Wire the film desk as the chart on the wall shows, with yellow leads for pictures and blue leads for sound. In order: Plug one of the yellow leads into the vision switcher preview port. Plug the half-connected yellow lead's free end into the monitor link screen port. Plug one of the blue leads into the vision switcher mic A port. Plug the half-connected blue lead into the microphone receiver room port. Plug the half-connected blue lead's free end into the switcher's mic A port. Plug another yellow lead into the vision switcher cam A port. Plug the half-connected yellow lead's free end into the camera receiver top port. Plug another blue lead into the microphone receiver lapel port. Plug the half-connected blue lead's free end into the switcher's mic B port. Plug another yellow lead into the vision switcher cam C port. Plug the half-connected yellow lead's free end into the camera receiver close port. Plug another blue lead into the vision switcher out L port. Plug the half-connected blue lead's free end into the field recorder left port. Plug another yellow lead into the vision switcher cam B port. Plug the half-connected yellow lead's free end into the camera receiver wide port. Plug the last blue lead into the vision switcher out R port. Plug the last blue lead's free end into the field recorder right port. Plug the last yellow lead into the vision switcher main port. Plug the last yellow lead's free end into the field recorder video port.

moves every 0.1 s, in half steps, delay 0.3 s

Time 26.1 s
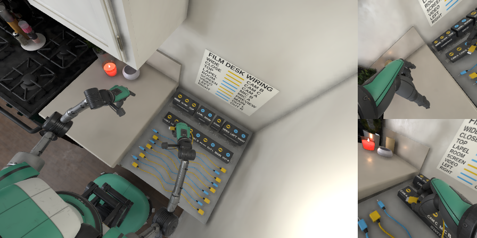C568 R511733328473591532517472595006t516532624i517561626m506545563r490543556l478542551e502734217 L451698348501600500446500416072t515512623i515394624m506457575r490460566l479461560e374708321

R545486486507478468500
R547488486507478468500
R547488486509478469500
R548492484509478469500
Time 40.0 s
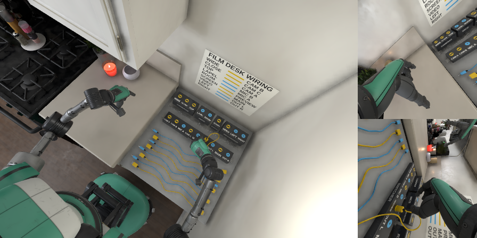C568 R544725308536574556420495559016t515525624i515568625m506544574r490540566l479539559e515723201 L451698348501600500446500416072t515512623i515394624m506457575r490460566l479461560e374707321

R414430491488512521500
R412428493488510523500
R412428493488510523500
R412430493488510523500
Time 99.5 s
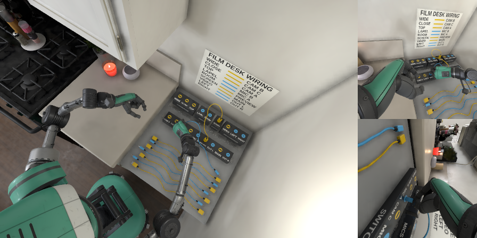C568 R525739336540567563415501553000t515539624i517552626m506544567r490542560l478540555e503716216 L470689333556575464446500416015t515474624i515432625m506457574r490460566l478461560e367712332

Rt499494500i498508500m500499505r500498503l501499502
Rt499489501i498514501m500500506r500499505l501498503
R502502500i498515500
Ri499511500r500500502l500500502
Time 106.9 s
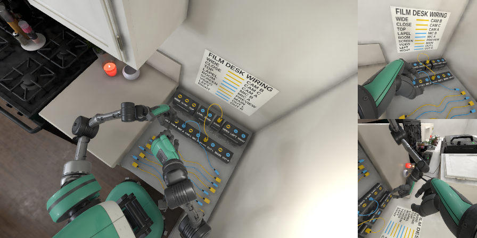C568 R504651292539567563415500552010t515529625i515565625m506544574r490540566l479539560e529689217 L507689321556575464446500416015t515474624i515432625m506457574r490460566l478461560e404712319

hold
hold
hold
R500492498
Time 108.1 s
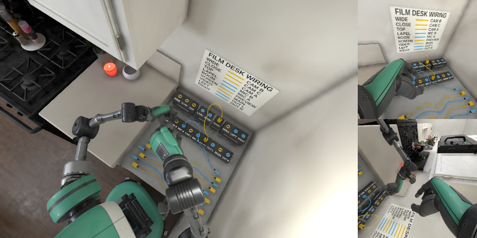C568 R505631292539567563415500552010t515529625i515565625m506544574r490540566l479539560e525666210 L507689320556575464446500416015t515474624i515432625m506457574r490460566l478461560e404712319

hold
Le482480500
Le466460501
R500500500 Le462452499
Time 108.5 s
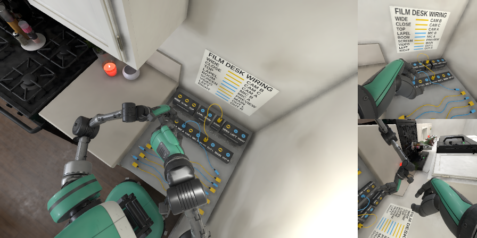C568 R505629292539567563415500552010t515529625i515565625m506544574r490540566l479539560e524663208 L507689321556575464446500416015t515474624i515432625m506457574r490460566l478461560e404712319

Le466458497
Le468458495
Le472466496
Le476464494
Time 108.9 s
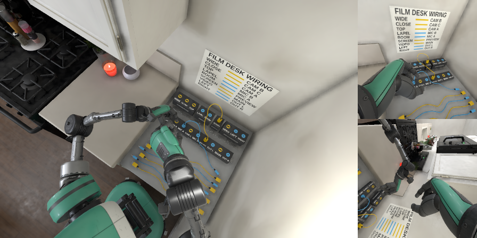C568 R505629292539567563415500552010t515529625i515565625m506544574r490540566l479539560e524663208 L507689320556575464446500416015t515474624i515432625m506457574r490460566l478461560e399706319

Le480470494
Le482472495
L498500500e482472495
Le485472493
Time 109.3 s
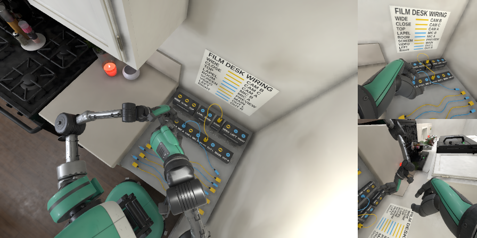C568 R505629292539567563415500552010t515529625i515565625m506544574r490540566l479539560e524663208 L507689320556575464446500416015t515474624i515432625m506457574r490460566l478461560e393698318

Re502498498 Le485472491
L498500500e487476491
hold
hold
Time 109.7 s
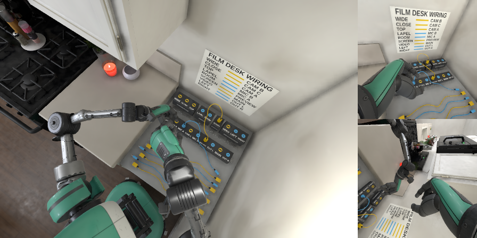C568 R505629292539567563415500552010t515529625i515565625m506544574r490540566l479539560e524663208 L507689320556575464446500416015t515474624i515432625m506457574r490460566l478461560e390692317

hold
hold
hold
L513510491500502500500
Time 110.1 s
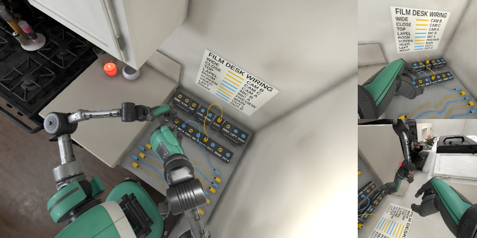C568 R505629292539567563415500552010t515529625i515565625m506544574r490540566l479539560e524663208 L507689321556575464446500416015t515474624i515432625m506457574r490460566l478461560e388689316

L530522480500504500500
L549536468500508500500t500496499i501504499m500500499l500500499
L564544457500510500500t500499500i500502500m499500500l501500500
L574550450500510500500t500497500i500503500m500500499
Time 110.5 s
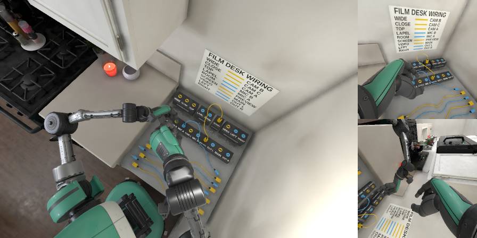C568 R505629292539567563415500552010t515529625i515565625m506544574r490540566l479539560e524663208 L508690320556575464445500416015t515474624i515432625m506457574r490460566l478461560e389689316

L581552447500508498500t500500501i500500501m500500501e565494510
L583552445500508498500t500498500i500502500m500499500e570494506
L581552445500510500500t499500500i500501500m500500501e578498503
L581554445500510500500i499500500e582504499
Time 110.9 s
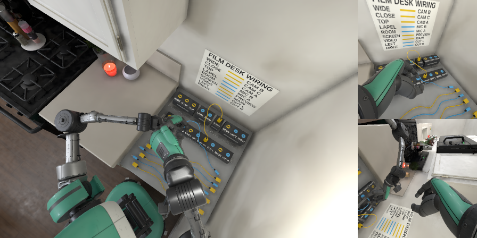C568 R505629292539567563415500552010t515529625i515565625m506544574r490540566l479539560e524663208 L523700310552575460439499421012t515472624i515434625m506457574r490460566l479461560e399689318

L581556447500508498500e583508495
L581558449500508498500e581512491
L578562450500510498500t500499500i500502500e579516487
L574564452500510498500i500501500
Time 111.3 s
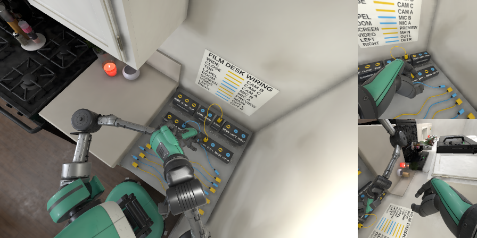C568 R505629292539567563415500552010t515529625i515565625m506544574r490540566l479539560e524663208 L540711299549575456434500425011t515472624i515434626m506457574r490460566l479461560e415688319

L568570454500508500500t501500500i500501500
L560568461500508498500t500499500
L549566470500508498500
L534558479500508498500e537524485
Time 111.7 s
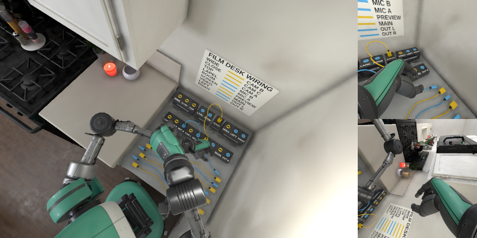C568 R505629292539567563415500552010t515529625i515565625m506544574r490540566l479539560e525663208 L557725288546575452428500430010t515471624i515435626m506457575r490460566l479461560e432691317

L523548486500508500500
L515536491500506500500
L508524495
L502512500
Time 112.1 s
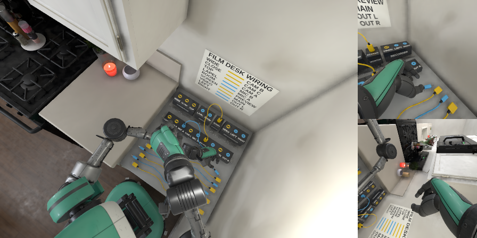C568 R505629292539567563415500553010t515529625i515565625m506544574r490540566l479539560e524663208 L566737282544574449424500435009t515470624i515435626m506457575r490460566l479461560e443698313

Lt500501500
hold
hold
hold
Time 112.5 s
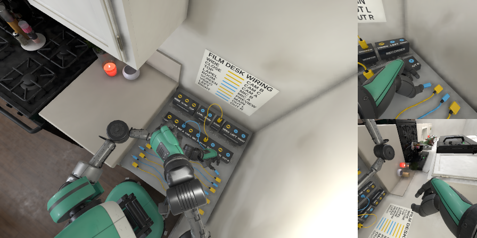C568 R505629292539567563415500552010t515529625i515565625m506544574r490540566l479539560e524663208 L568743281542574448423500437009t515470624i515435626m506457575r490460566l479461560e446701312

L505504490
L509510483
L510520477
L510524479
L509528483500502500500
L507526489
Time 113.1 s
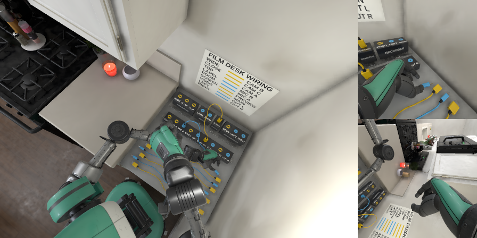C568 R505629292539567563415500552010t515529625i515565625m506544574r490540566l479539560e524663208 L569744279542574448423500437010t515471624i515435626m506457575r490460566l479461560e447701311

L502522494
L500514496e502502498
L500506498
hold
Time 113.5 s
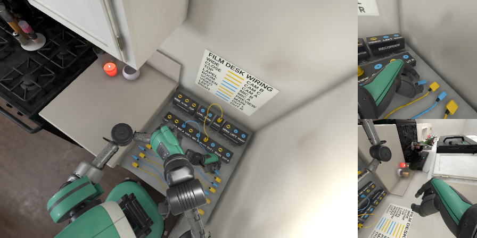C568 R505629292539567563415500552010t515529625i515565625m506544574r490540566l479539560e524663208 L571750276542574448422500437010t515471624i515435626m506457575r490460566l479461560e450704309

hold
Lt499498500i500504500
L500506498t500495500i501506500
Li501506500
Lt500496500i501507500
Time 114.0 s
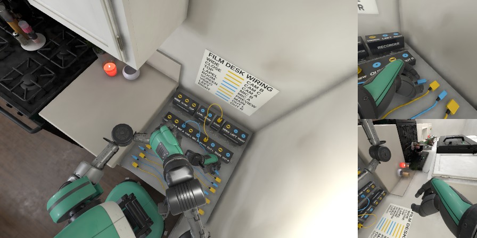C568 R505629292539567563415500552010t515529625i515565625m506544574r490540566l479539560e524663208 L571751276542574448422500437010t515471624i515435626m506457575r490460566l479461560e450705309

Lt499496500i500506500
Lt499496500i500506500
Lt500489496i502513495m500500499r500500499l500500499
Lt501477491i504524489m500500497r500500497l500500497
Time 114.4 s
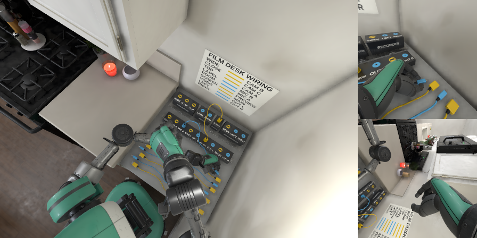C568 R505629292539567563415500552010t515529625i515565625m506544574r490540566l479539560e524663208 L571751275542574448422500437003t516467624i516441626m506457575r490460566l479461560e450705309

L500504500t503468485i506531482
L500498500m500500497r500500497l501500497
L500490500t502467485i505531483m500500497r500500497
L500480500t502471487i505528485m500500497l501499498
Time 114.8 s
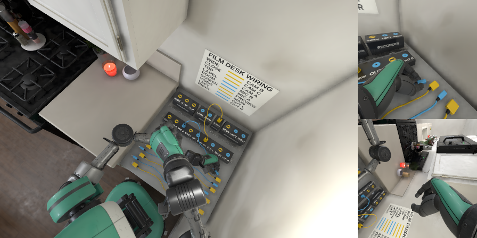C568 R505629292539567563415500552010t515529625i515565625m506544574r490540566l479539560e524663208 L571751275542574448422500437000t516466624i517445626m506457573r490460565l479461558e450705309

L500474500t502479492i503521491m500500497r500500497l500500498
L500476500t502484495i502515494m500500497l500500498
L500480500m500500497r500499497l500500498
L500488500t503484495m500500497l500499498
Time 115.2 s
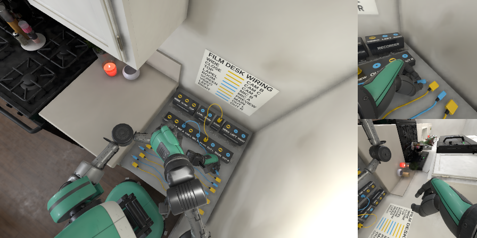C568 R505629292539567563415500552010t515529625i515565625m506544574r490540566l479539560e524663208 L571750275542574448422500437000t515465624i517445626m506457569r490460561l479460555e450704309

Lm500500497r500499498l500499498
hold
Lm500499498r500499499l500499499
hold
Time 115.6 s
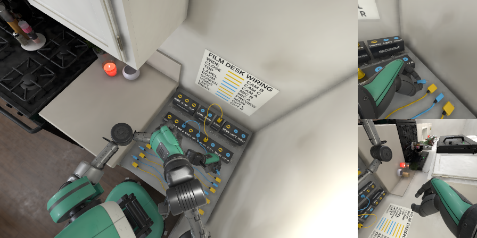C568 R505629292539567563415500552010t515529625i515565625m506544574r490540566l479539560e524663208 L571746275542574448422500437000t515466624i516444626m506457565r490459558l479460552e450702309

L500498500
L500488502506504499500m500499500r499498499
L499476506514508499500
L499462512522512500500e500464498
L498450520528516500500
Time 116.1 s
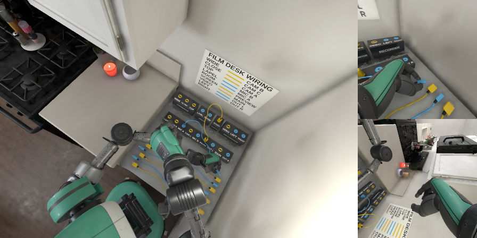C568 R505629292539567563415500552010t515529625i515565625m506544574r490540566l479539560e524663208 L571745275542574448422500437001t515466624i516444626m506455563r490458556l478458551e450702309

L497442530532518501500
L497442540532520501500
L496442546532520501500
L496446552532518501500
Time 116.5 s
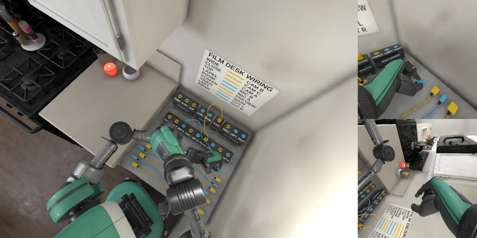C568 R505629292539567563415500552010t515529625i515565625m506544574r490540566l479539560e525663208 L571738278538581456417509445001t515466624i516444626m506455563r490457556l478458551e450696309

L495450554532518501500
L495456556532518501500
L495460558534520501500
L495466562534520501500e494484499
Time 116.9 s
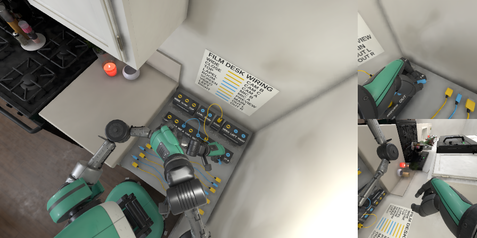C568 R505629292539567563415500552010t515529625i515565625m506544574r490540566l479539560e525663208 L570728287533589469411518458001t515466625i516444626m506455563r490457556l478458551e448690309

L493470564532520501500
L493472564532518501500t503483494
L492476566532518501500
L492480566534520501500
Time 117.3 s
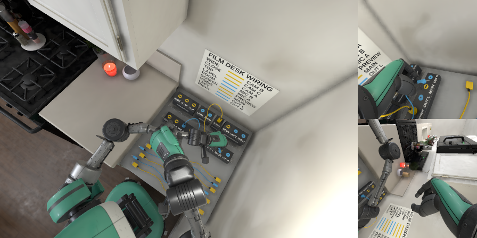C568 R505629292539567563415500552010t515529625i515565625m506544574r490540566l479539560e525663208 L568719301529595490406526478001t515466625i516444626m506455563r490457556l478458551e447687309

L492486568534520501500t502482494i503517494
L492490568532520501500t503479492i504520492
L492494568532518501500t502482494i503517493
L492498568534518499500t502480492i504521491
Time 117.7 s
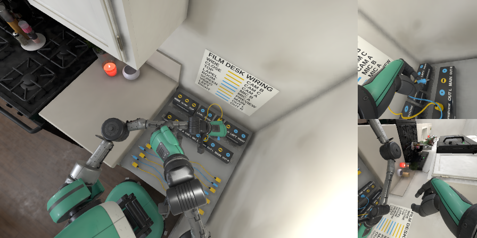C568 R505629292539567563415500552010t515529625i515565625m506544574r490540566l479539560e524663208 L567714316528596509404528498001t516465624i516444626m506455563r490457556l478458551e446686310

L492506566534520499500t501485495i503516494
L493512564532520501500t501483494i503518493e500512502
L493516556532518501500t501485495i503516494e500508502
L492522547532518501500
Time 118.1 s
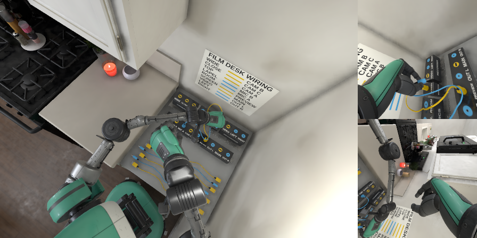C568 R505629292539567563415500552010t515529625i515565625m506544574r490540566l479539560e524663208 L565712331530591527405526518001t517465624i516444626m506455563r490457556l478458551e446688310

L493524538534520501500
L493532532532520501500
L496532522530518501500
L497530516528516500500
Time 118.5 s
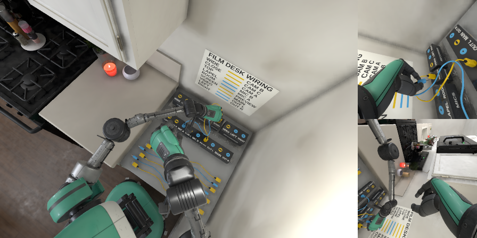C568 R505629292539567563415500552010t515529625i515565625m506544574r490540566l479539560e524663208 L564715344534583543409519536001t517465624i517444626m506455563r490457556l478458551e446691311

L497526508520512500500t499485495i502518493
L498520504510506501500
L500516502504502500500
L500510502
